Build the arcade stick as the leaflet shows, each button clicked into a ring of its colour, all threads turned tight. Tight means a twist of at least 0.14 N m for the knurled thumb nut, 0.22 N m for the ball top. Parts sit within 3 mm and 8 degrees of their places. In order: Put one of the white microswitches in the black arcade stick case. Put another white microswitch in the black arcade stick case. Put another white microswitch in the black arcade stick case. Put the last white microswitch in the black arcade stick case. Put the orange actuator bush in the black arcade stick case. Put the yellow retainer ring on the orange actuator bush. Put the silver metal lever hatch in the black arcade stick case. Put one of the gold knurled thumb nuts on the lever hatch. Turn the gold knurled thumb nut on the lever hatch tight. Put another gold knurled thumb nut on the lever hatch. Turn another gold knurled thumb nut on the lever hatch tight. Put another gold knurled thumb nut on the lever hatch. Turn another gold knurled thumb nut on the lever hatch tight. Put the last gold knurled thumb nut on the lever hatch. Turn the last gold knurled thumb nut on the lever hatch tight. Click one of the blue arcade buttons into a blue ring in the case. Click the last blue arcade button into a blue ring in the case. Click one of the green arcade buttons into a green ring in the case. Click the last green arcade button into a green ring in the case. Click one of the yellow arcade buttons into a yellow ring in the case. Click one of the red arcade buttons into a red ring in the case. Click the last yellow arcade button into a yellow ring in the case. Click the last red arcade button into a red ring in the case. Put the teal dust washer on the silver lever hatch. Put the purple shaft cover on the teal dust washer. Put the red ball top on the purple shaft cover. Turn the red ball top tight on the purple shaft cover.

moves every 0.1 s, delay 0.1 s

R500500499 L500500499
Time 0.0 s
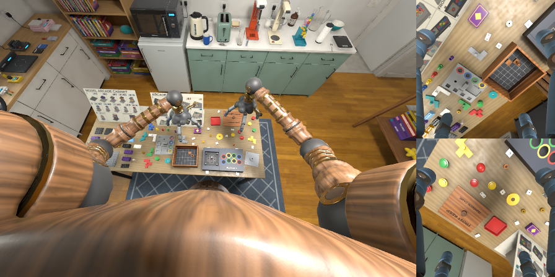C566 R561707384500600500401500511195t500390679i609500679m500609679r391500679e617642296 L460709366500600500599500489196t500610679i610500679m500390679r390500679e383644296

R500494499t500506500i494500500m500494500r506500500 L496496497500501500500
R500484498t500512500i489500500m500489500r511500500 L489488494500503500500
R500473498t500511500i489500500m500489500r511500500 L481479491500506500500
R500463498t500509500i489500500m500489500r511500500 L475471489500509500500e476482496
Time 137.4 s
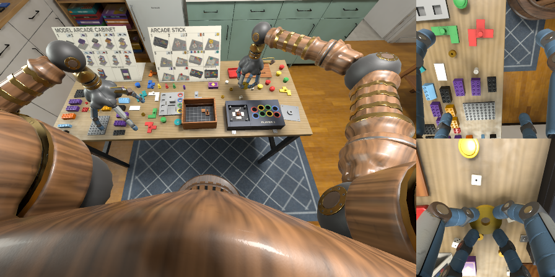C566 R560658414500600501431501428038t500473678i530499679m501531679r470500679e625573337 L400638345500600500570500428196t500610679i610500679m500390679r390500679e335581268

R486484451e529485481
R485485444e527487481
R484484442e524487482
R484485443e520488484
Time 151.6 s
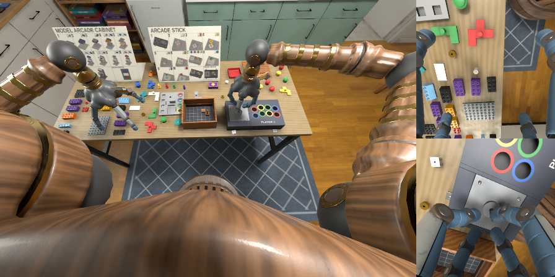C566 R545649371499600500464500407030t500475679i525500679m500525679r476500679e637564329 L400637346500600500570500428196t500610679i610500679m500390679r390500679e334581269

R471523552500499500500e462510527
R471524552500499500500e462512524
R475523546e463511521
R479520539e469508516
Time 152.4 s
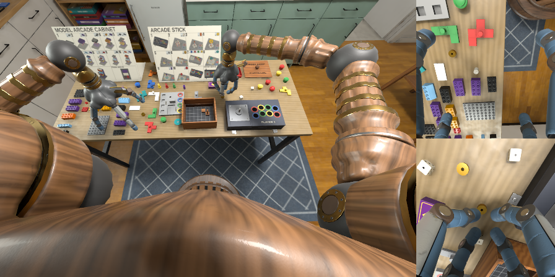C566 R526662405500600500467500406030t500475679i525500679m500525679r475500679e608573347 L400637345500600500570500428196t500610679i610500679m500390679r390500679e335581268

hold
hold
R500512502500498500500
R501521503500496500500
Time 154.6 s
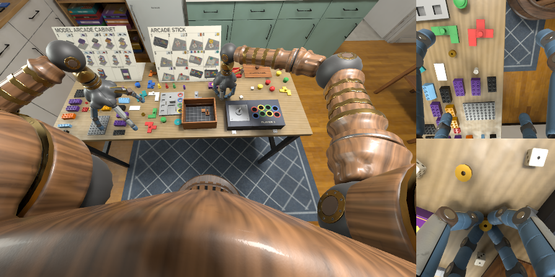C566 R527675406500600500471500404017t500482678i518500677m500518678r482500678e606580346 L400637345500600500570500428196t500610679i610500679m500390679r390500679e335581268

R500500501t500503498i495500498
R501490501m500494497
R502480500t500504498
R508475495i494500497r507500497
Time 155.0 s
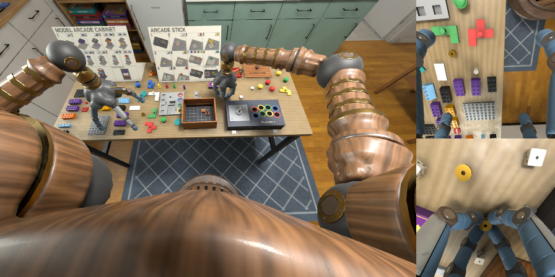C566 R527672406500600501471501404017t500482678i518500678m500518678r482500678e608578346 L400637345500600500570500428196t500610679i610500679m500390679r390500679e335581268

R514475488499497500500e525480491
R522481483499486501500m500493497e533480486
R528488477499473502500i493500497r508500496e539483481
R537491470498467502500
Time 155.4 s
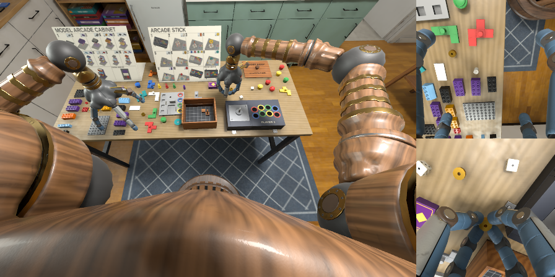C566 R534662399499600501485500401016t500482678i518500678m500518678r482500678e620571341 L400638345500600500570500428196t500610679i610500679m500390679r390500679e335581268

R543489465498467502500
R541490466498470501500e545485468
R535492470498475501500e538485470
R526494478498481501500e528488476
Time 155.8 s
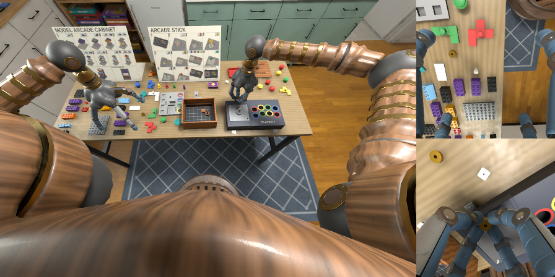C566 R551657385497600499532500405016t500482678i518500678m500518678r482500678e638566328 L400637346500600500570500428196t500610679i610500679m500390679r390500679e334581269

R518497485498486501500
R509499494499493500500
hold
hold
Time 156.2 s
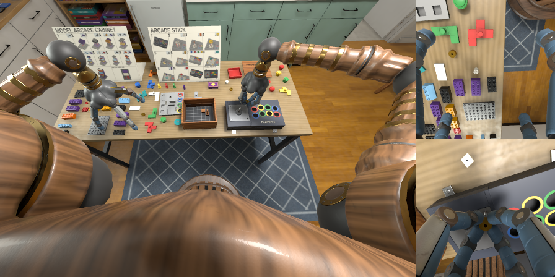C566 R558655379497600497547499412016t500482678i518500678m500518678r482500678e643565324 L400637346500600500570500428196t500610679i610500679m500390679r390500679e334581269

R499508501
R499515500
R499515501
R498511501
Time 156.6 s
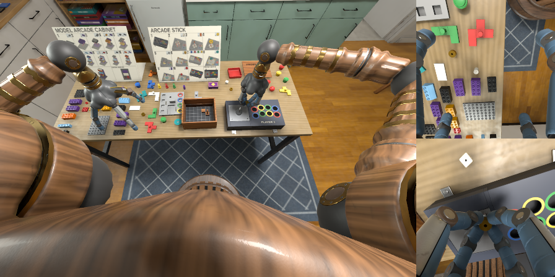C566 R558659378497600497547499412016t500482678i518500678m500518678r482500678e642568324 L400637346500600500570500428196t500610679i610500679m500390679r390500679e334581269

R498509501
R499508501
hold
R500503501
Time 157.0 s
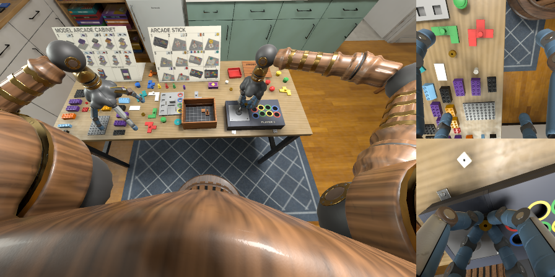C566 R558662378497600497547499412016t500482678i517500678m500518678r482500678e642570324 L400637346500600500570500428196t500610679i610500679m500390679r390500679e334581269

hold
hold
R500502502499505499500t500505498i492500496m500492496r510501495
R500502502499514499500t500508496i489500493m500488493r514501492e503495498
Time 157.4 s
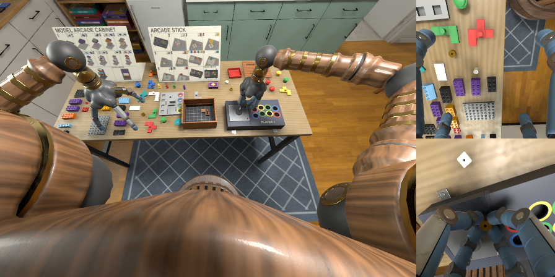C566 R558662378497600497546499411016t500482678i517500678m500518678r482500678e642570324 L400637346500600500570500428196t500610679i610500679m500390679r390500679e334581269

R500502502499528499500i488500493
R500501501499541499500m500487493r514500492
R500501501499547498500e504499496
R500502502498548498500i489501494
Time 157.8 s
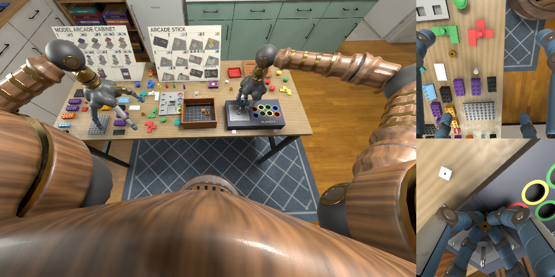C566 R558661378497600497500497400015t500483678i517499677m500518678r482500678e642570324 L400637346500600500570500428196t500610679i610500679m500390679r390500679e334581269

R500502502498548499500e504500496
R500501502498548499500
R500501501498548498500
R500502501498548498500e503504496
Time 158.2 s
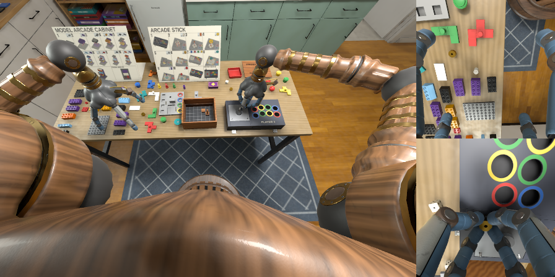C566 R558662378496600497434495425015t500483677i517500677m500518678r482501678e643572323 L400637346500600500570500428196t500610679i610500679m500390679r390500679e334581269

R500502502499548498500
R500501502499548498500e504501496
R500501501498548499500
R500502502498547499500m498486492r513498493
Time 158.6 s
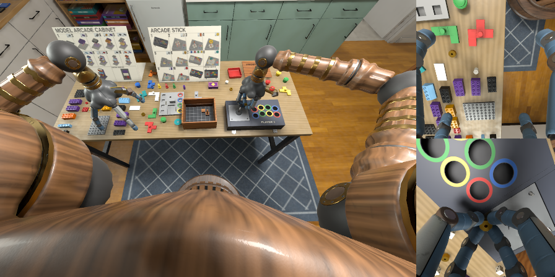C566 R558662378496600497400496497015t500483677i517500677m501518678r483501677e643576322 L400637346500600500570500428196t500610679i610500679m500390679r390500679e334581269

R500502502498547498500e503504496
R500501502498548498500
R500502502498548498500e503504496
R500502502499548498500
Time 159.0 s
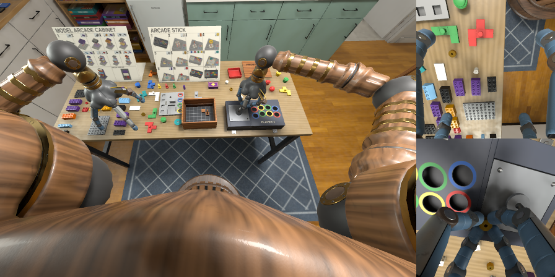C566 R558662378497600497418499557015t500483678i518500678m500518678r483500677e643579322 L400638346500600500570500428196t500610679i610500679m500390679r390500679e335581269

R500501501499548498500e504505495
R501502501498548499500
R501502502498548499500e503506495
R500501502499548498500
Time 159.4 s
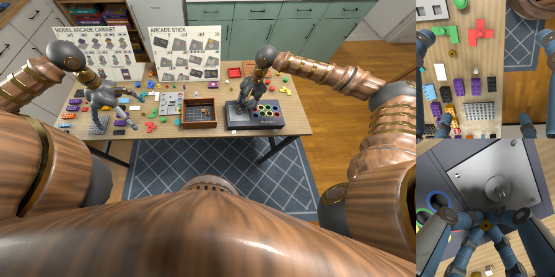C566 R558662378497600497476502597015t500482678i518500678m501517678r483500677e643583321 L400637346500600500570500428196t500610679i610500679m500390679r390500679e335581269

R500502501499547498500e503506495
R500502501498547499500i487502493m498488494r512500494
R500502501498548499500
R500502501499548498500e502509495
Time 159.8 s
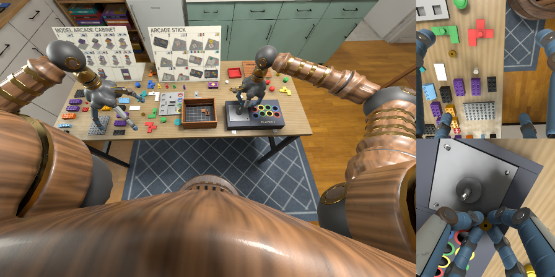C566 R558662378497600497554504584015t500482678i518499678m500517677r483499678e642589319 L400637346500600500570500428196t500610679i610500679m500390679r390500679e335581269

R500502501499548498500
R500502501498548498500e501510495
R500502502498547498500
R500502501498547498500e500510495
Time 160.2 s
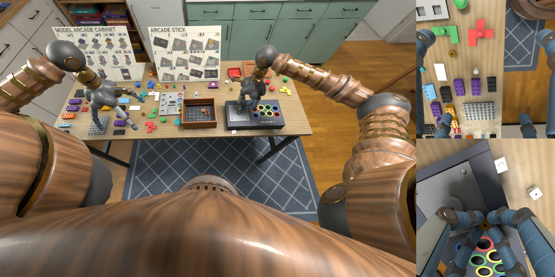C566 R558662378497600497596503527015t500482678i517499677m500516677r482499678e641594319 L400637346500600500570500428196t500610679i610500679m500390679r390500679e335581269

R500502501499548499500
R500502501499543499500e501511494
R500502501499526499500
hold
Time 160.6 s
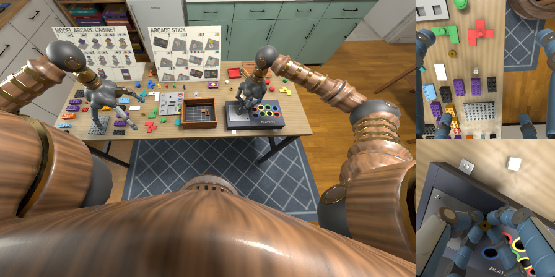C566 R558662378497600497595502469015t500482678i517499677m499517678r482499678e640599317 L400637346500600500570500428196t500610679i610500679m500390679r390500679e334581269

hold
Ri489501494m500490494
R500502501500498500500t500504498i495500498m500495498r506500497
Rt500499500i501500500m500500501r499500500
R500502501500497500500m500501500
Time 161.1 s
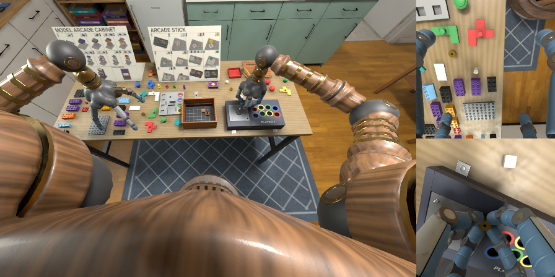C566 R558662378497600497595502469016t500481678i517499678m499517678r482499678e640599317 L400637346500600500570500428196t500610679i610500679m500390679r390500679e335581269

Rt500498500i502500500m500502500r499500500
R499502501500497500500i502500499m500502499r498500499
R499501502500496500500t500497500i503500500m500504500r497500500
R499495501500494500500t500496500i504500500r496501500
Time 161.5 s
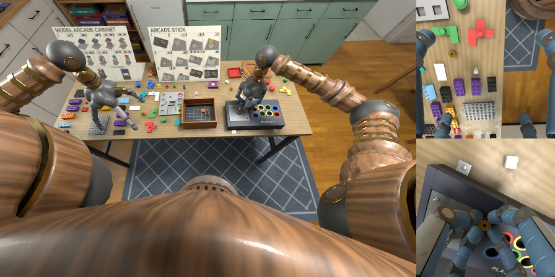C566 R558662378497600497596502473020t500479679i519499677m499519678r479499678e640598317 L400637346500600500570500428196t500610679i610500679m500390679r390500679e334581269

R499490501500490500500t500497500m500504500
R499492501500475500500i503501501m500503500e505484502
R500498502501459501500m501503501r498501500e506483501
R499502502501452502500t500499500i502501501
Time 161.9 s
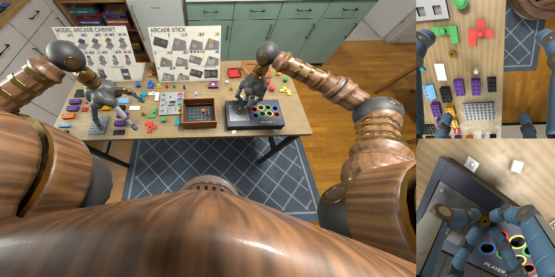C566 R558659378498600497600502501028t500476679i523500678m499523678r476499678e641594319 L400637346500600500570500428196t500610679i610500679m500390679r390500679e334581269

R499502501501452502500e506486500
R500501501501452501500m500501500
R499501501501452502500m500501500e505486500
R499502501501451502500
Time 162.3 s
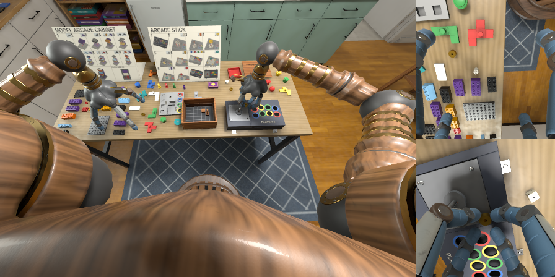C566 R558658378497600497573504568030t500475679i524500678m500525679r475500678e642588320 L400637346500600500570500428196t500610679i610500679m500390679r390500679e334581269

R500502502502451502500e505486499
R500501501502452501500
R499501501501452501500
R499502501501453501500e504487500
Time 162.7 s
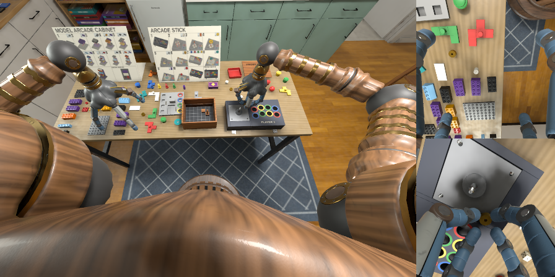C566 R558659378497600498509503600031t500475679i524500678m500525679r475500678e643584320 L400637346500600500570500428196t500610679i610500679m500390679r390500679e334581269

R499502502501454502500
R499501502501453502500
R500501501501453501500e504488499
R500501501501454501500
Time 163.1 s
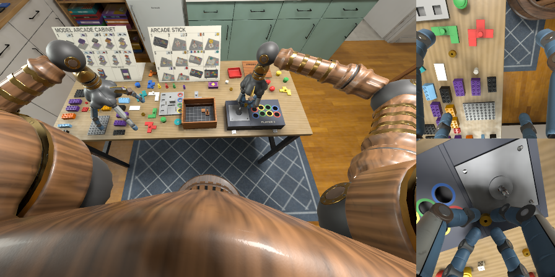C566 R558659378496600497441500581031t500475679i524500678m500525679r475500678e643580321 L400637346500600500570500428196t500610679i610500679m500390679r390500679e334581269

R499501501501454501500e504487499
R499502502501454502500
R499502501501453502500
R499502501501453501500e503490499
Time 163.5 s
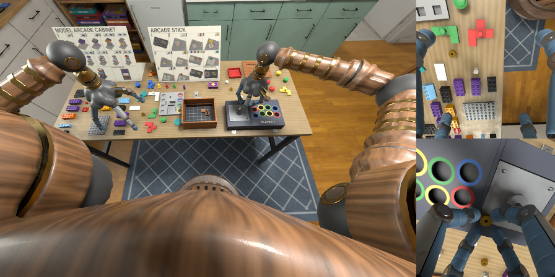C566 R558659379497600497405498532031t500475679i524500678m500525679r475500678e643577322 L400637346500600500570500428196t500610679i610500679m500390679r390500679e334581269

R500501501502454501500
R500501501502454502500e503487499
R500501501501454502500
R499501502501454501500
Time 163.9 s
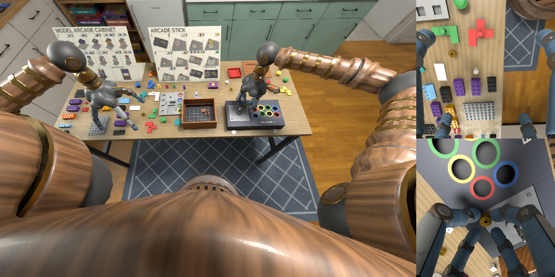C566 R558659378497600497411495455031t500475679i524500678m500525679r475500678e643573323 L400637346500600500570500428196t500610679i610500679m500390679r390500679e334581269

R499502501502453501500e502492499
R499502501502453501500
R499501501501454502500e503492498
R500501501501454502500
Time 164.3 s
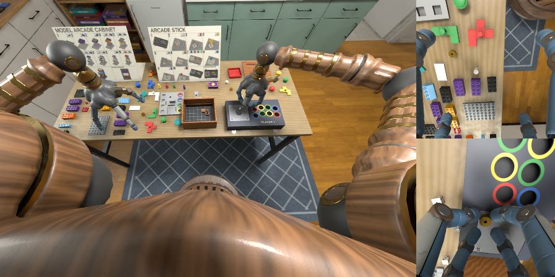C566 R558659378497600497454496411031t500475679i524500678m500525679r475500678e643572323 L400637346500600500570500428196t500610679i610500679m500390679r390500679e334581269

R500503502501454501500e501491500
R500506502502453501500
R499507503501462501500t500501500i499500500m500498500r501500500
R499508502500481501500t500504498i495500497m500494497r506500497
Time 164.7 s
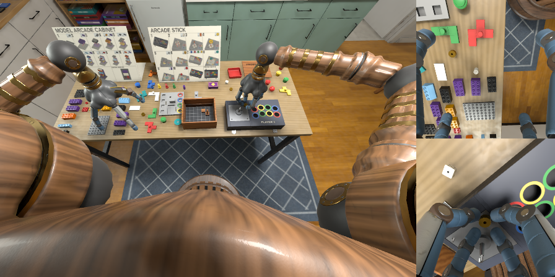C566 R558660379497600497522497403031t500475679i524500678m500525679r475500678e642570324 L400637346500600500570500428196t500610679i610500679m500390679r390500679e334581269

R499508501t500504500i497500500m500496500r504500500
R500505501500501500500t500508501i492500501m500492501r508500501
R500502501500502500500t500499501i502500501m500501501r498500501e504493497
Rt500502498i496500497m500495497r505500497
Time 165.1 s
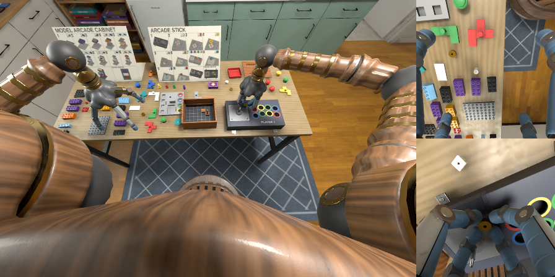C566 R558662379497600496538498408022t500479678i521500678m500521679r479500679e642572324 L400637346500600500570500428196t500610679i610500679m500390679r390500679e334581269

Rt500504496i492500494m500491493r510500493
Rt500507496i489500494m500488493r513500493
hold
R499501502500503500500t500505497r512500494
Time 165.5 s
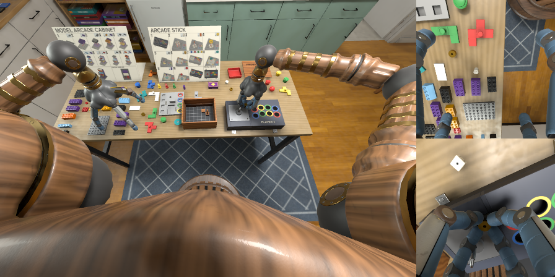C566 R558662378497600496537498407016t500482677i516500675m500518677r480500677e642571324 L400637346500600500570500428196t500610679i610500679m500390679r390500679e334581269

R499501502500509499500
R500501502500519499500
R500501502499533499500
R500501502498543499500m498489495e504500496
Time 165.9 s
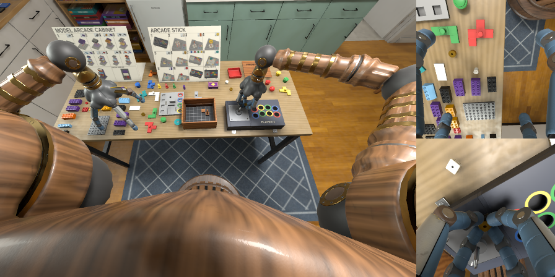C566 R558662379497600497517497401016t500482676i516500675m501518677r480501677e642573324 L400637346500600500570500428196t500610679i610500679m500390679r390500679e334581269

R500501502498547498500
R500501502499547498500m498489494
R500501503499547498500e504502496
R500501503499548498500m498488493r511499494
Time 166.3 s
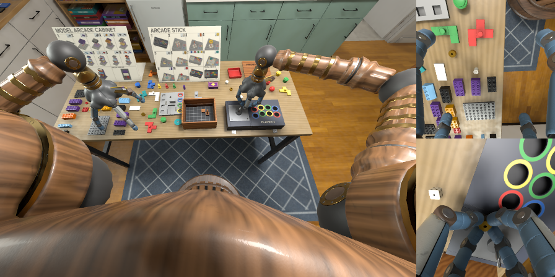C566 R558662378497600497450495413016t500482676i516500675m501518677r481501677e643575323 L400638346500600500570500428196t500610679i610500679m500390679r390500679e334581269

R500501503498548498500t500504498
R500501503498547498500e503504496
R500501503499547498500i491500495
R500501503499548498500e505501495
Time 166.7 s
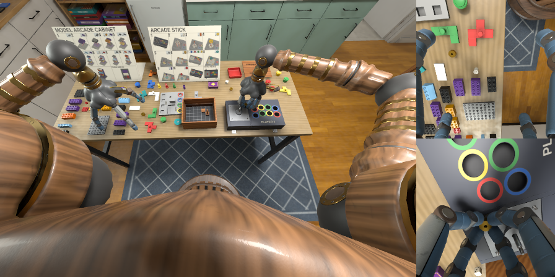C566 R558662378497600496406496467016t500482676i517500676m501518677r482501677e643579322 L400637346500600500570500428196t500610679i610500679m500390679r390500679e334581269

R501501503499548499500r509499495
R501501503499547498500i490501495m497489494
R501501503498547498500e503504496
R501501503498548498500m496489494
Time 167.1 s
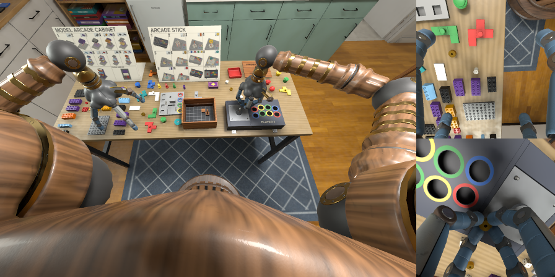C566 R558662378497600497407498536016t500482676i517500676m501518677r482500676e643581322 L400637346500600500570500428196t500610679i610500679m500390679r390500679e334581269

R501501503499548498500
R501501503499547498500e504506494
R502501503499547499500i489501494r508500496
R502501503498548498500e503507495
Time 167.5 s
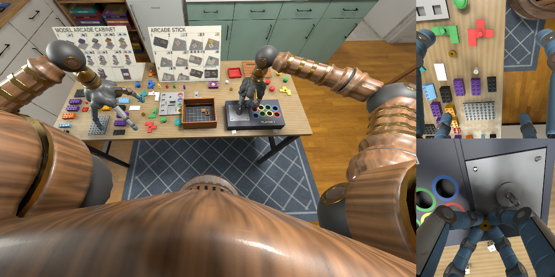C566 R557662378497600497453501588016t500482677i517500676m501517677r482499676e643586320 L400637346500600500570500428196t500610679i610500679m500390679r390500679e335581269

R502501503498549498500
R502501502499550498500r508501496e502508495
R502501502499550498500
R502501502498549498500e501509495
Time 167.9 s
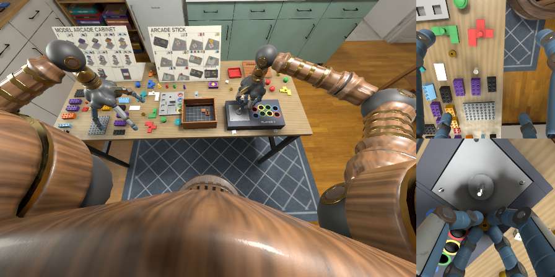C566 R558662379497600497524503597016t500481677i517499676m501516676r482499677e642591319 L400637346500600500570500428196t500610679i610500679m500390679r390500679e335581269

R502501502498549498500
R501502502499549498500m497491495e501511494
R501501501499549498500
R501501501498550498500e500512494
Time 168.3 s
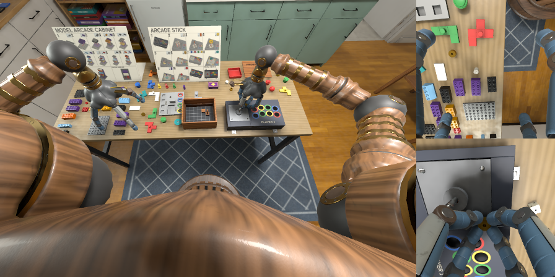C566 R558662379497600497583504556016t500481677i516499676m500516676r481499677e641597318 L400637346500600500570500428196t500610679i610500679m500390679r390500679e335581269

R501502501498550498500
R500501501499549498500e499513494
R500501501499547498500t501507497i491502495m499492496r510502495
R500502501499530499500
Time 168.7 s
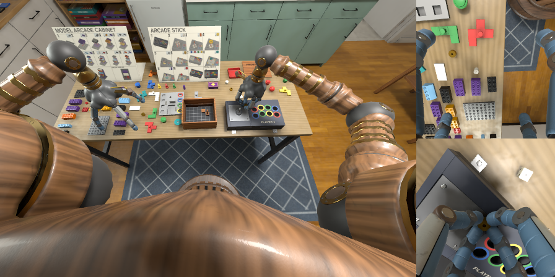C566 R558662379497600497600503493016t500481677i516500676m500516676r481499677e639602317 L400638346500600500570500428196t500610679i610500679m500390679r390500679e335581269

R500501501499511499500
Rt500504498i493501496m499493496r508502496
Rt500505497i492501495m499492495r510502495
Ri493500496m499493496r509502496
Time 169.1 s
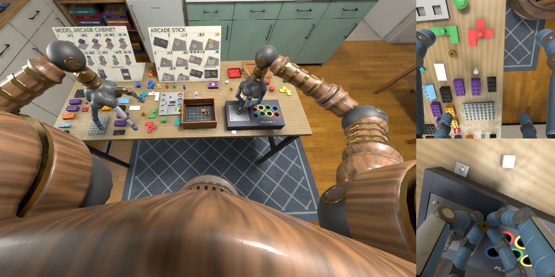C566 R558662379498600497594501467016t500481677i516500675m499517677r480499677e638605316 L400638346500600500570500428196t500610679i610500679m500390679r390500679e335581269

R500502501500499500500t500502499i497500499m500497499r503501499
R500502501500498500500t500499500i501500500m500501500r499500500
R500502501500497500500m500501500r499500500
R500502501500497500500t500498500i502500500m500502500r498500500
R500502501500497500500t500498500i502500500m500502500
